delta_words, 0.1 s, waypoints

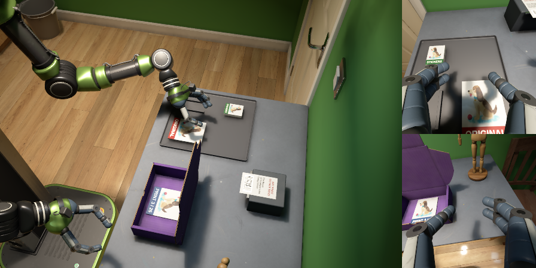R -261 887 329, 80 54 -24, -29 0 -96, 48, tips 0 -33 145, 12 32 147, -12 32 147. L 10 963 810, 72 67 -16, -31 11 -94, 69, tips 0 44 146, 12 -42 146, -12 -42 146. Base. Camera 1062, 0 80 60, 100 0 0

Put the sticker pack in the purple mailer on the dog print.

R right 0 open 1t500499500i500500500m500500500 L right 73 down 11 away 78 tipaway 0 open 1t500500500i500500500m500500500 B500500500
